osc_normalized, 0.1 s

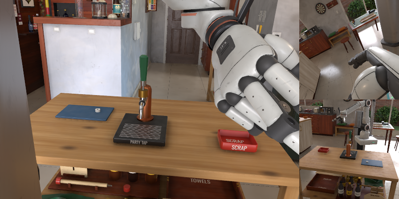R -62 -433 319, -62 -59 -51, -65 75 -9, 136, tips 21 -15 175, 34 148 177, 9 149 178, -14 57 94, -30 56 85. Camera -264 -118 443, 89 -30 -34, -31 -95 3

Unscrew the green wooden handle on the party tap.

[0.118, -0.059, 0.006, 0.062, -0.009, 0.079, -0.80, 0.001, 0.035, -0.005, 0.000, -0.028, 0.001, 0.000, -0.032, 0.000, 0.000, 0.000, 0.000, 0.000, 0.000, 0.000]
